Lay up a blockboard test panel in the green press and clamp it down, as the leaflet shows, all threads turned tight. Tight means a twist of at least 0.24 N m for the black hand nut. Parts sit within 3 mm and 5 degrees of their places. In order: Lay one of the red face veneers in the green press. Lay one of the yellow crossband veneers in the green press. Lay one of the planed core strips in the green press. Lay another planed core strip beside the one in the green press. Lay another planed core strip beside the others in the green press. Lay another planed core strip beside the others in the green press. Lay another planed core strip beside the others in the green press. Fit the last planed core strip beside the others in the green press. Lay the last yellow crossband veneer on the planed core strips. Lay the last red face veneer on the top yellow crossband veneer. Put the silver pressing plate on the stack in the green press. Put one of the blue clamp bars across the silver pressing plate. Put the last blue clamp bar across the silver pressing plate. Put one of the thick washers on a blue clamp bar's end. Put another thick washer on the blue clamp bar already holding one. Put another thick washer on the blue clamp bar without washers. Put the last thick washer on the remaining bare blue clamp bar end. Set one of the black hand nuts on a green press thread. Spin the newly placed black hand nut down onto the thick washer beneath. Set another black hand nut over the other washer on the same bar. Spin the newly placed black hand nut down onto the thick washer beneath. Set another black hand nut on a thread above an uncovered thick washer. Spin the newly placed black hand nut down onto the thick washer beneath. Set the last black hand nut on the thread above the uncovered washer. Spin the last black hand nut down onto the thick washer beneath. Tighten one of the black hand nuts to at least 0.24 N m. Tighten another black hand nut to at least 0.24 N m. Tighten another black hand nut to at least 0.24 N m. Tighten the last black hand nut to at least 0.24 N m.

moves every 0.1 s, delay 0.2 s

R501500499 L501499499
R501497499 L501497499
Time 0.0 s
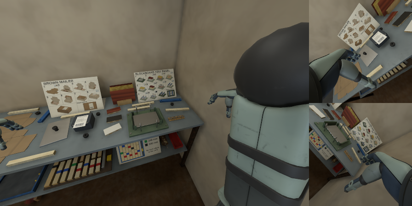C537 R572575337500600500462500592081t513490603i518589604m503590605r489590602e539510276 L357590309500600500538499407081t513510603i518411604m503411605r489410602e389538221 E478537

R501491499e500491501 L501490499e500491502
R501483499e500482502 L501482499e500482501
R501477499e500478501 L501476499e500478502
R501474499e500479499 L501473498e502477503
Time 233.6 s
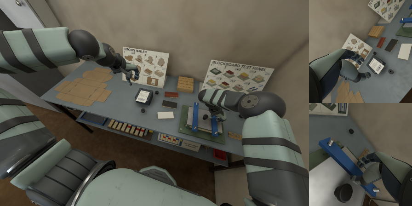C553 R600648328500600502597500475036t512515604i519564605m506563606r492534556e572557286 L474586348500600500455500411036t512485604i520437605m506437605r492466555e409524284 E517553

R500480498
hold
hold
hold
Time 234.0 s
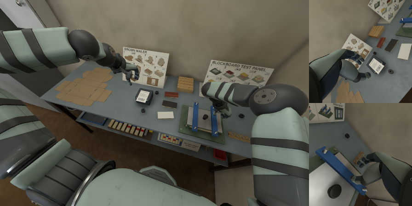C553 R600638328501600502597500475036t512515604i519564605m506563606r492534556e573548284 L474586348500600500455500411036t512485604i520437605m506437605r492466555e409524285 E517553

hold
hold
Rt500500501i500501501m500499499
Rt500494501i499507501m499491494
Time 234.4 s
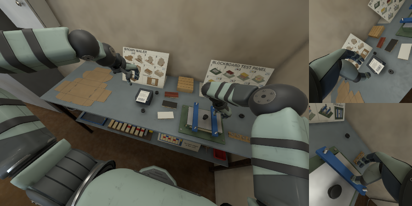C553 R600638328501600502597500475036t512515604i519564605m506563606r492534556e573548284 L474586348500600500455500411036t512485604i520437605m506437605r492466555e409524284 E517553

Rt500485502i497516501m499481483
Rt500479499i496521498m499476468
Rt500481497i495517497m500484465
Ri498510497m500494478
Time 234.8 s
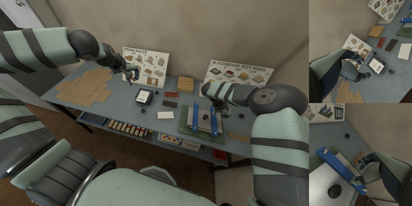C553 R600638328501600502597500475044t512505606i518575607m505548594r492534556e573548284 L474586348500600500455500411036t512485604i520437605m506437605r492466555e409524284 E517553

Ri497504499m501498492
Rm501500496
Ri499500500
hold
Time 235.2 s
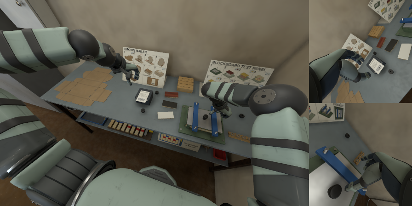C553 R600638328501600502597500475060t512490603i513589604m505536566r492534556e573548284 L474586348500600500455500411036t512485604i520437605m506437605r492466555e409524284 E517553

R502500498500499500500t500506501i500499500m500500499
R508503495500493500500t501510498i500497501
R514506491500486500500t500513493i499495500
R520509489500479499500t500513488i500492495
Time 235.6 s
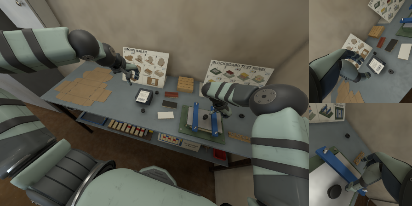C553 R600638328501600502597500478056t512493603i513586605m505537562r492534556e573548284 L474586348500600500455500411036t512485604i520437605m506437605r492466555e409524284 E517553

R523511487500473499500t500512489i500491490e522489486
R522511487500470499500t501511493i501493488
R520510488500469499500t500503497i500494489
R519510489500469499500t500503499i500493494
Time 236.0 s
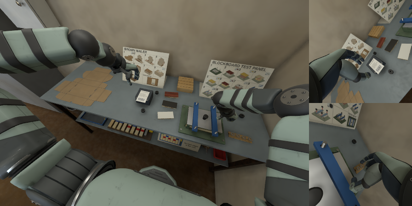C553 R609643324501600501599499513033t513510592i513573599m505537562r492534556e581543279 L474586348500600500455500411036t512485604i520437605m506437605r492466555e409524284 E517553

R519510490500470499500t500502500i500496497
R518510490500470500500i500497499
R518510489501469500500t500500501i500499500
R517510490501469500500t500502500i500496500m500500499r500500499
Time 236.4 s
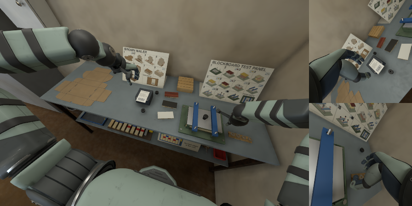C553 R617647320502600502583497556025t513514590i513567591m505537562r492534556e593540270 L474586348500600500455500411036t512485604i520437605m506437605r492466555e409524285 E517553

R517511490501469499500t500499500i500499500m500499500r499500500
R517512490501468499500i500499500
R517514491501468500500t501504499i501495499m500500499r500500499
R515517492501471500500t500499500i500499500m500501500r501500500
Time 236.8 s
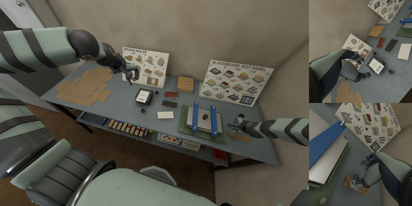C553 R625652316502600504549496587023t513515591i513564591m505536562r491534555e606542259 L474586348500600500455500411036t512485604i520437605m506437605r492466555e409524285 E517553

R513518492501474500500t500501500i500499500
R508515494501481500500t500499500i500501500m500500501
R503511497501488500500i500501500
R500506499501494500500
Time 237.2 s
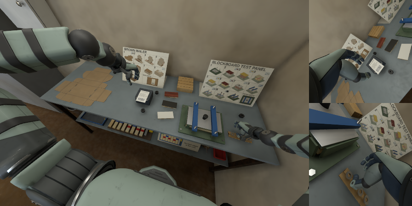C553 R631660312500600505509495599022t513515590i514563591m505537562r492534555e614552254 L474586349500600500455500411036t512485604i520437605m506437605r492466555e408524285 E517553

R499503499500497500500
hold
hold
hold
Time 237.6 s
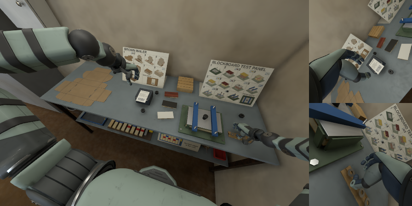C553 R632663312500600505500495600022t513515590i514563591m505537562r492534555e615557254 L474586348500600500455500411036t512485604i520437605m506437605r492466555e409524285 E517553

hold
hold
R499498500
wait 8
R501510499500497500500
R503521499500494500500
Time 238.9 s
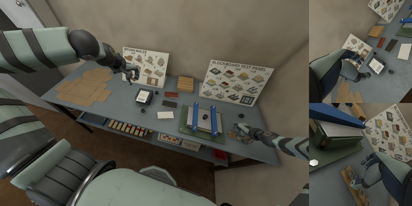C553 R632663312500600505500495600022t513515590i514563591m505537562r492534555e615557254 L474586348500600500455500411036t512485604i520437605m506437605r492466555e409524285 E517553

R502522498500495500500
R500517499
R500509499
R499502499
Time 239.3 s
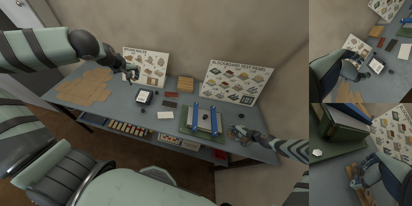C553 R633671312499600505494495600022t513515590i514563591m505537562r492534555e615565255 L474586348500600500455500411036t512485604i520437605m506437605r492466555e408524285 E517553

hold
Rt500501500i500499500
Rt500504500i500495500
Rt500505500
Rt501504500i501495500
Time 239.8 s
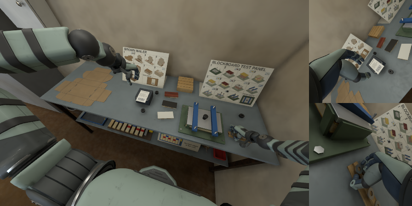C553 R633672312499600505494495600022t513516590i514563591m505537562r492534555e616567256 L474586348500600500455500411036t512485604i520437605m506437605r492466555e409524285 E517553

Ri501496500
Rt500502500i500496500
Rt500502500i500496500
Rt500503500i500496500
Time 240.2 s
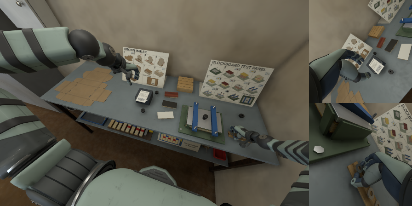C553 R633673312499600505494495600014t514520590i515557591m505537562r492534555e616567256 L474586348500600500455500411036t512485604i520437605m506437605r492466555e409524285 E517553

Rt500499500i500500501
Rt500501499i500498499m500500499r499500499
Rt501504499i501496499m500500497r500500497
Ri501496498
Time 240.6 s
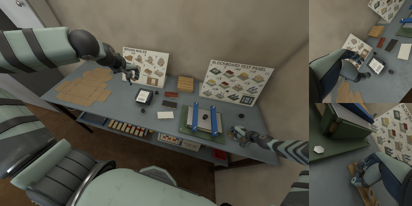C553 R633672312499600505494495600011t514522590i515554592m505537562r492534555e616567256 L474586348500600500455500411036t512485604i520437605m506437605r492466555e409524285 E517553

Rt500504499m500500497
Rt500503499i500497499m500500497r500500498
Ri500498500r500500498
Rt500502500i500498500m500500497r500500498
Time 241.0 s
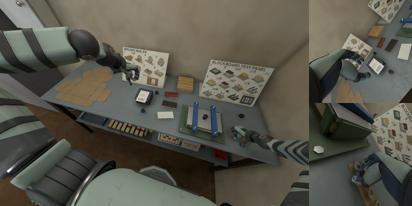C553 R633672312499600505494495600006t515525590i516550590m505537559r492534553e616567256 L474586348500600500455500411036t512485604i520437605m506437605r492466555e409524285 E517553

R499497499t500502500i500498500r500500498
R499489499t500503500i500497500m500500498
R499479501m500501498r500501498
R494471508500501499500t500504499i500497499
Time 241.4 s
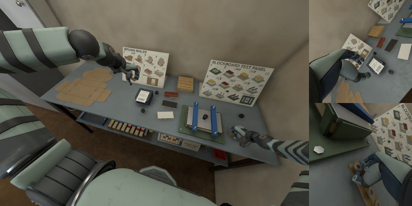C553 R633672312499600505494495600004t515527590i515549590m505537556r492534550e616567256 L474586348500600500455500411036t512485604i520437605m506437605r492466555e409524285 E517553

R488467516i501496499
R482468525500501500500t500504499r499501499
R478472531500502500500
R476475534500502500500t500502500i500498500
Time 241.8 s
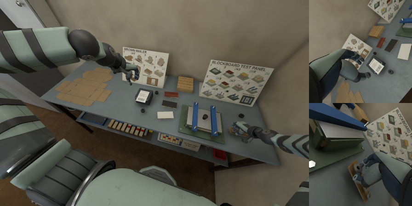C553 R630661316500600506495494600000t515529590i516547590m505538554r492535548e613556256 L474586348500600500455500411036t512485604i520437605m506437605r492466555e408524285 E517553

R476478534t500500501i500499502m500499509r500498508
R485486521500501500500t500503501i500498501
hold
Rt500504501
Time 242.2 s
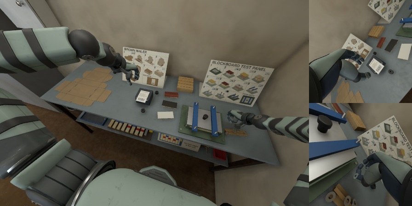C553 R621650331500600506497494600000t515532589i516544591m506537556r491535549e606549262 L474586348500600500455500411036t512485604i520437605m506437605r492466555e409524285 E517553

R500499498t499500500
Rt500502499i500497499m500500499r500500499
Rm500500497r500500498
Rr500500497
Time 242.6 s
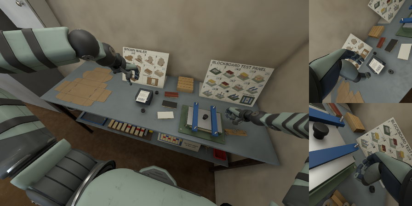C553 R619649332500600506498494600000t514534591i516543592m505537563r491534556e605548263 L474586348500600500455500411036t512485604i520437605m506437605r492466555e408524285 E517553

Rm500500497
Rr500500498
Rt504502500i500502501
Rt520512499i498519509m499500515r500499506
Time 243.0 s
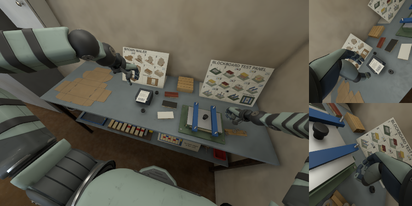C553 R619649332500600506498494600000t514533591i516542592m506537559r491534553e605548263 L474586348500600500455500411036t512485604i520437605m506437605r492466555e409524285 E517553

Rt533524494i500551507m497523542r499506531
Rt533534484i502564494m496569541r496541548
Rt519538476i507552484m499586513r494579529
Rt500534474i507527485m501565489r494581498
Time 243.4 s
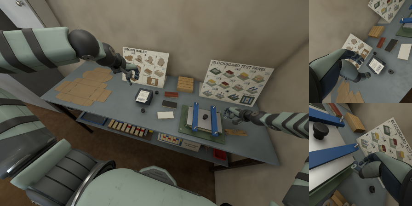C553 R619649332500600506498494600000t541548590i514577602m504544590r492533573e605548263 L474586348500600500455500411036t512485604i520437605m506437605r492466555e409524285 E517553

Rt495520483m502527485r499543487
Rt496508492i501501500m501508493
Rt499494504i495480515m499484509r501493505
Rt494481511i492454522m499439510r502462513
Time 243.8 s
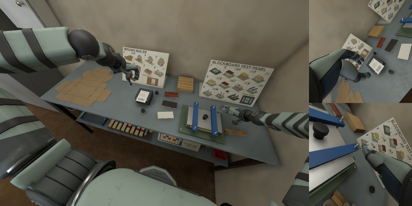C553 R619649332500600506498494600022t550585562i522616586m504623592r485615588e605548263 L474586348500600500455500411036t512485604i520437605m506437605r492466555e409524285 E517553

Rt485469511i494434516m501418482r504429494
Rt474463502i498447505m502438463r505431463
Rt476470496i500470498m502474466r505460456
Rt485482495m501495486r502490472
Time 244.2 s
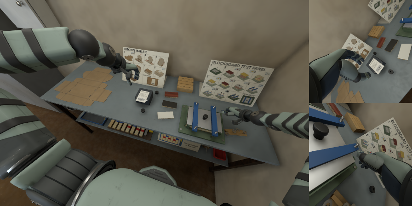C553 R619649332500600506498494600000t539563573i513563608m504549590r488556595e605548263 L474586348500600500455500411036t512485604i520437605m506437605r492466555e409524285 E517553

Rt493492498m501498494
Rt498498499m500499495r500500497
R501500494t497497499i501496499
R504501487499501500500
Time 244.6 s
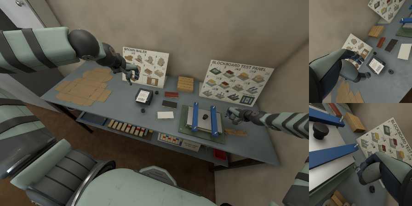C553 R619649332500600506498494600000t520539569i514544606m505537565r492533557e605548263 L474586348500600500455500411036t512485604i520437605m506437605r492466555e409524285 E517553

R507501477499502500500
R510502467499503500500
R510507464498504500500
R509513465497504500500
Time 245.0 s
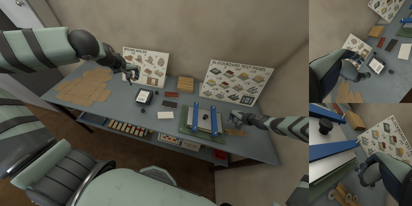C553 R622650325500600504500496600000t518537568i515541605m505536562r492534556e607546260 L474586348500600500455500411036t512485604i520437605m506437605r492466555e409524284 E517553

R506519473498504500500
R501524484499503500500
R499522492
R498515497
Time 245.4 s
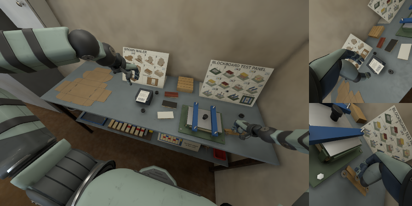C553 R625656312500600501506499600000t517537568i515540605m505536562r492533556e611547256 L474586349500600500455500411036t512485604i520437605m506437605r492466555e409524285 E517553

R498508498
R499504498
hold
hold
